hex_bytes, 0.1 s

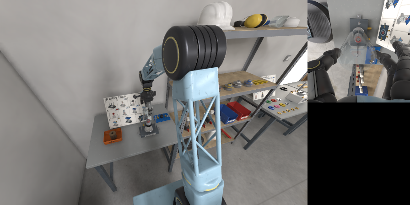R -47 576 663, 0 100 0, -29 0 96, 84, tips 0 -58 176, 30 94 176, 0 49 178, -30 94 176. Camera 1657, 0 61 79, 100 0 0

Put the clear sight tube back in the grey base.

7FE81983E8008008008CB800800800800800800800800800800800800
